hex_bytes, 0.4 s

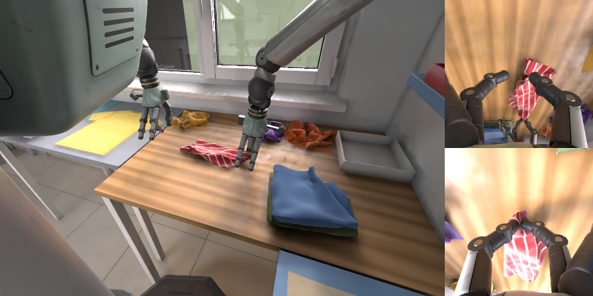R 82 436 589, -9 100 4, -34 1 -94, 0, tips 0 -8 144, 23 103 129, 0 9 146, -23 102 130. L -230 353 656, 10 99 -3, 35 0 94, 28, tips 0 24 145, 23 -102 129, 0 -22 146, -23 -103 129. Base. Camera 482, -3 58 82, 100 5 0

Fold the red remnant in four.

8047FC803800800800FFF8008008008008008008008008008008008004CD87F966800800800C6B800800800800800800800800800800800800800800800
